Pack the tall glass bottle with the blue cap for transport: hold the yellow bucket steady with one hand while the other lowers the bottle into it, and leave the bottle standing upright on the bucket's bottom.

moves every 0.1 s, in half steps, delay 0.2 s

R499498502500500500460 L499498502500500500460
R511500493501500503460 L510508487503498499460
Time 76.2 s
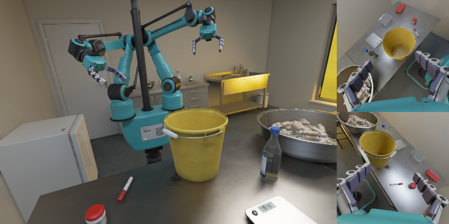C518 R441520432570561463458494410116e436470554 L549496472481576437405502531116e468466558

R532506482505500508460 L526524466504494500460
R556512467507500511500 L544544440509488501462
R578518454512500515460 L560560419512484500500
R589520447513500517481 L570570407514482500500
R595522441513500517500 L574574400515480498500
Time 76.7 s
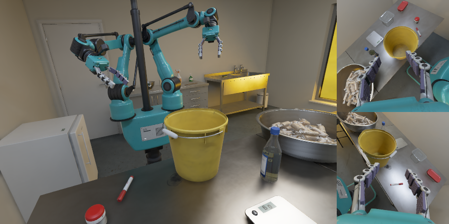C518 R447521429568564465458495409071e432469554 L553501466483577439404501528075e472464558

R598522441512500519500 L575574398515480498500
R598524441512500519500 L574576400515480498500
R598524441513500520500 L574576400515480498500
R597526442513500520500 L574578400513478498500
R599528444513500520500 L571578401513478498500
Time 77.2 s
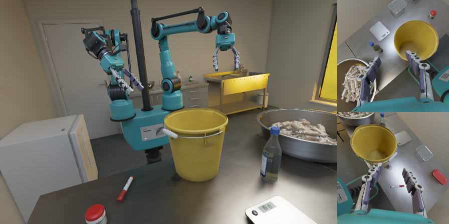C518 R465526418559575472459498409060e416463542 L568516446490584446401499516075e490458551

R599530444513500520500 L571580401514478500500
R598532445514500518500 L570580402515480498500
R595536446514500518500 L569582404515480498500
R592540447514498518500 L568586406515480498500
R590546450512498519500 L564588408514480500500
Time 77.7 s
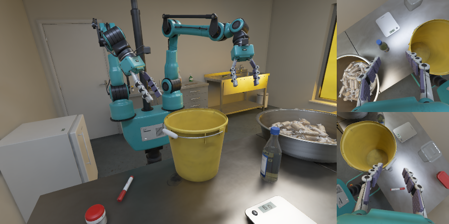C518 R485532406548585480459502409060e416457519 L582532426497589454400498502075e509457534

R582550455513498517500 L559590412514480500500
R574554461511500516500 L551590418513482498500
R557554472510500514500 L541584431511484497500
R542552481509500512500 L528576447511486497500
R525538490 L516554467
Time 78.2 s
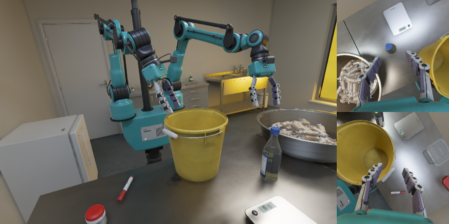C518 R502542396537592488459505409060e426458496 L595550408503593463401499489075e525464514

R512522496 L505530484
L499510494
R498498503500500500500 L497500501
hold
hold
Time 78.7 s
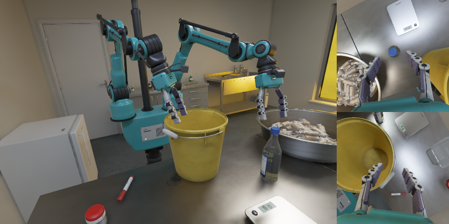C518 R506549394533594491459506409060e432461488 L598559403505594467401500483075e531470505

hold
R497498501
hold
R494496501 L496492502
R494494501
L496492502
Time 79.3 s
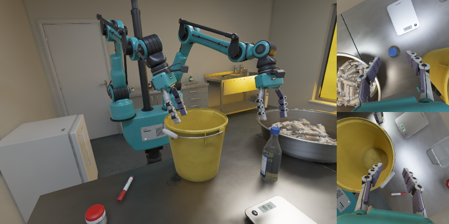C518 R506549394532594491459506409060e432461488 L598560403505594467401500484075e531470504

hold
hold
hold
R507522500 L498524492
R515546498 L499554483
R522566495 L501576475
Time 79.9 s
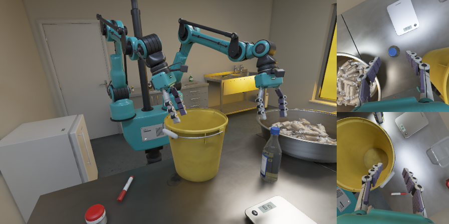C518 R506549394532594491459506409060e432461488 L598559403505594467401500484075e531470505

R523570493 L502582473
R519560495 L502570478
R513546498 L500552486
R506528501 L497530493
R502512501
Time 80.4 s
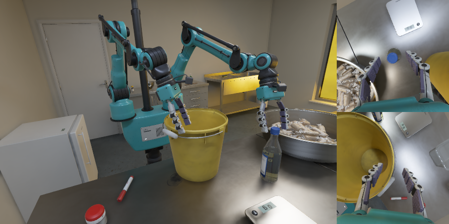C518 R510560393533594491459506409060e436463483 L598572398505594467401500484075e535475499

hold
hold
hold
R497496501500500500460 L497496501500498500460
R497496501500500500460 L497496501500498500460
R497498501500500500460 L497496501500500500460
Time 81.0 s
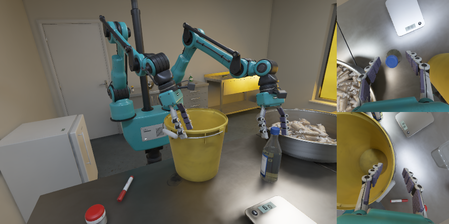C518 R511564393533594491459506409060e438464481 L598577397505594467401500484075e536477497

L497496501500500500460
R497498501500500500460 L497496501500500500460
R496496502500500500481 L497496501500500500465
hold
hold
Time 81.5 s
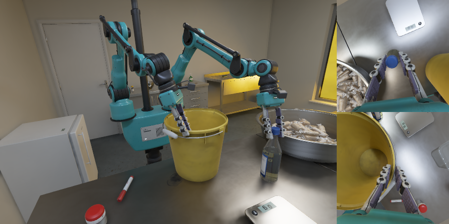C518 R511564393532594492459506409010e438464481 L598577397505594467401500483033e536477496

R499496502500500500496
hold
R499496502
hold
hold
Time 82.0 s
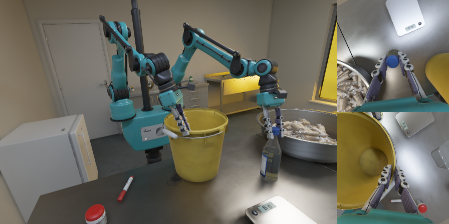C518 R511564393532594492459506409010e438464481 L598577397505594468401500483030e536477496

hold
hold
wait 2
L499476502
L499452502
R498494503 L499416502
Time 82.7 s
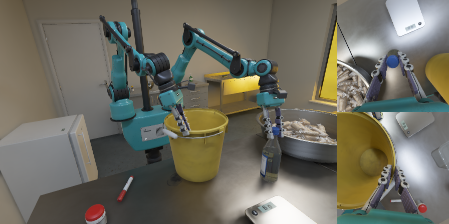C518 R511564393532594492459506409010e438464481 L598577397505594468401500483030e536477496

L495388504
L494362506
L492352505
L490346505
L487348506
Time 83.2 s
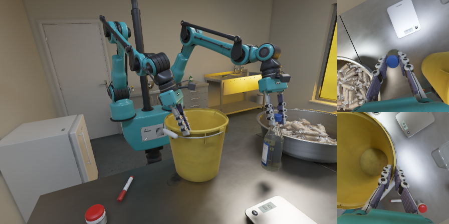C518 R511564393532594492459506409010e438464481 L598563397505595468401500483030e533473500

L480350509498502499500
L472350511498504499500
L460354515
L448358519500506500500
L435366525500506500500
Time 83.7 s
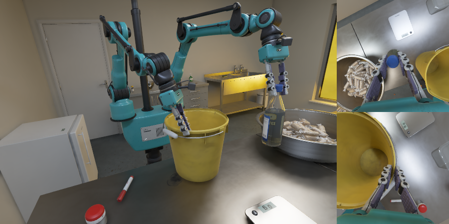C518 R511564393532594492459506409010e438464481 L596531398505594468401500484030e529469505

L420374530500510500500
L405388535500510500500
L390404540500512500500
L380424545500514500500
L372442547500516500500
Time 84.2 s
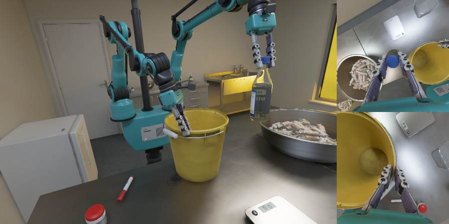C518 R511564393532594492459506409010e438464481 L582508403504595468401500489030e522464511

L365462550499516502500
L362476551499516502500
L360490552499516502500
L361502553500516500500
L362516551500516500500
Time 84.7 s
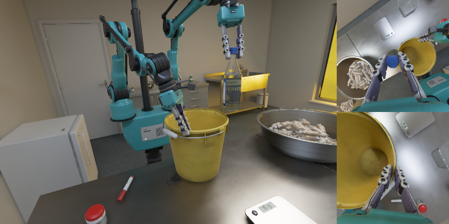C518 R511564393532594492459506409010e438464481 L557499412500594467400500499030e511459525

L368530550502516501500
L381548544502514501500
L400564539501512503500
L428574528
L455572519
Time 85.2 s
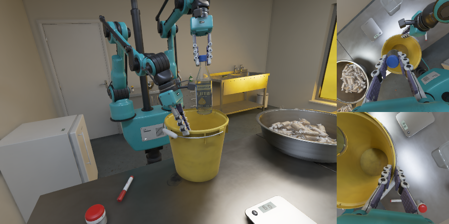C518 R511564393532594492459506409010e438464481 L532505421498594467400501510030e502457542

R499496502 L478550512
L491524506500502500500
hold
L498496503
hold
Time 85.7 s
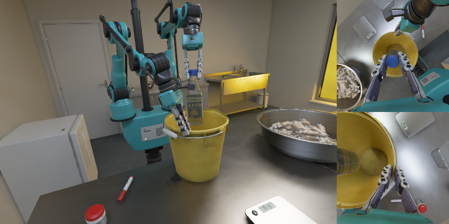C518 R511564393532594492459506409010e438464480 L524517423496594467401500512030e500457549

hold
hold
hold
hold
hold
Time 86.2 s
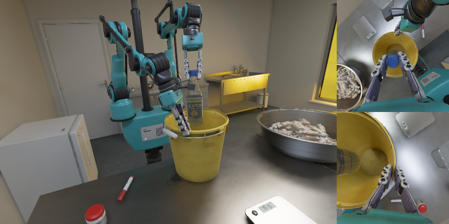C518 R511564393532594492459506409010e438464480 L524518423496594467401500513030e500457549

hold
L500522504
L500552504
L500586504
L498604503
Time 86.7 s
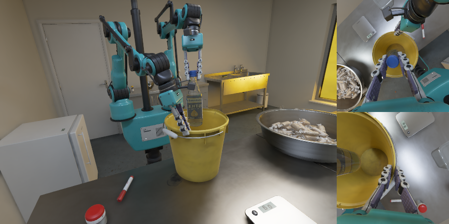C518 R511564393532594492459506409010e438464480 L524519423496594467401500513030e500457549

L498616503
L498620503
L497622505
L499622506
L499620506
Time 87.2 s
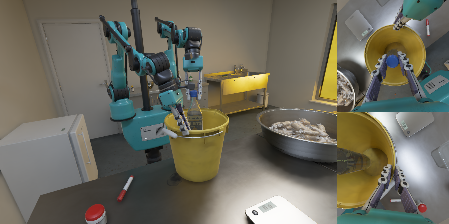C518 R511564393532594492459506409010e438464481 L525542423496594467401500513030e501457546

L499614506
L500600504
L498584503
L498564503
L497546505
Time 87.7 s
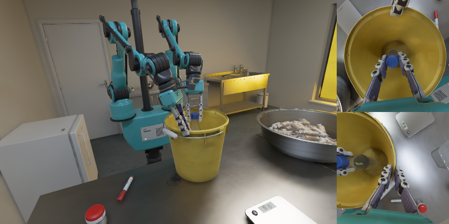C518 R511564393532594492459506409010e438464481 L525566423496594467401500513030e504457535

L499528506
L500516504
hold
hold
hold
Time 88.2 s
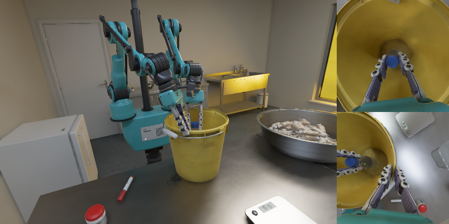C518 R511564393532594492459506409010e438464481 L524575423496594467401500513030e506458527

hold
L498492503
hold
hold
hold
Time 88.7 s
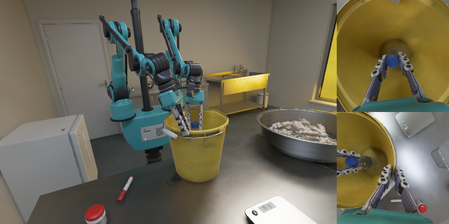C518 R511564393532594492459506409010e438464480 L524575423496594467401500513030e506458527

hold
hold
hold
hold
L499496502500500500540
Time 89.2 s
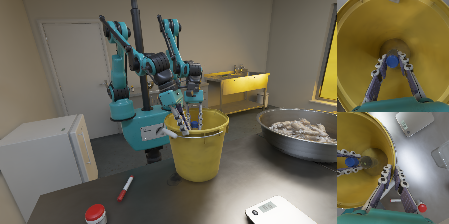C518 R511564393532594492459506409010e438464481 L524575423496594467401500513030e506458527

hold
hold
hold
hold
hold
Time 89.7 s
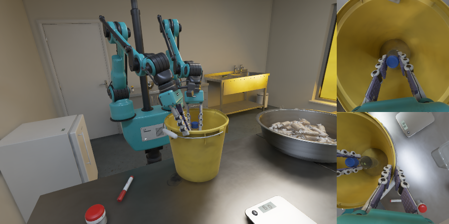C518 R511564393532594492459506409010e438464480 L524576423496594467401500513030e506458526

hold
hold
hold
hold
hold
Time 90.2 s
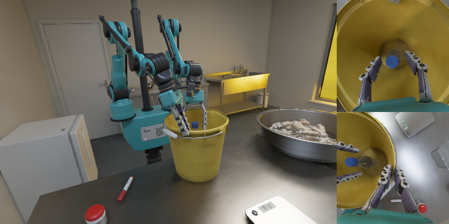C518 R511564393532594492459506409010e438464480 L524575423496594467401500513070e506458527

hold
R499496502500502500540 L500476512
R499496502500502500540 L502454520
R498496503500502500540 L504424531
R498496503500500500532 L507404538
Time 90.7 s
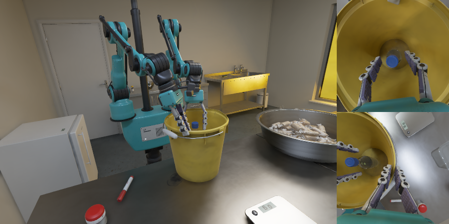C518 R511564393532594492459506409011e438464480 L524575423496594467401500513070e506458527

L510390541
R497492501 L512384545
R491470504 L516382546
R480444506 L522384549
R464414508 L524388548
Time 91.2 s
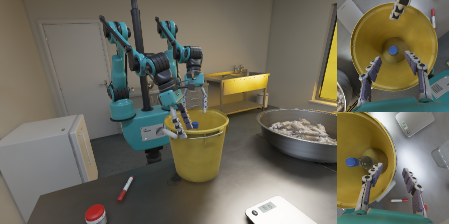C518 R511563393532594492459506409060e438464480 L526555431496594467401500513070e501457544

R453396508 L527396547
R445390506 L527412540
R440394502 L526428535
R442408499 L519452523
R447426498
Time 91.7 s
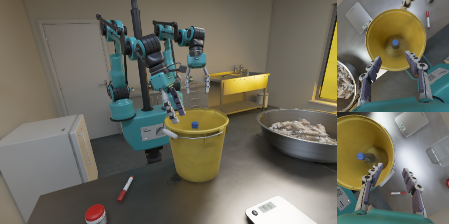C518 R504547394532594492459506409060e432461487 L531536440495594467401500513070e496459558

R462452500
R477474500
R490488501
hold
hold
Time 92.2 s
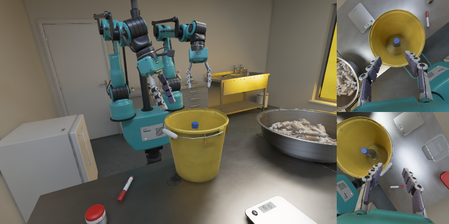C518 R496536393532594492459506409060e428459493 L533531442496594467401500513070e494459560

hold
hold
hold
hold
hold
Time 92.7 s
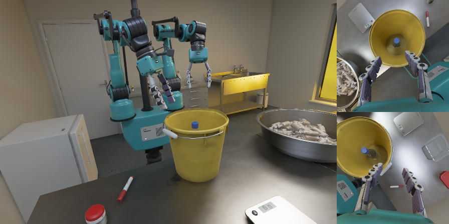C518 R496535393532594492459506409060e428459493 L533531442496594467401500513070e494459560

hold
hold
hold
hold
hold
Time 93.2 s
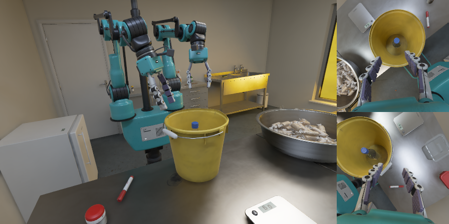C518 R496535393532594492459506409060e428459493 L533531442496594467401500513070e494459560

done
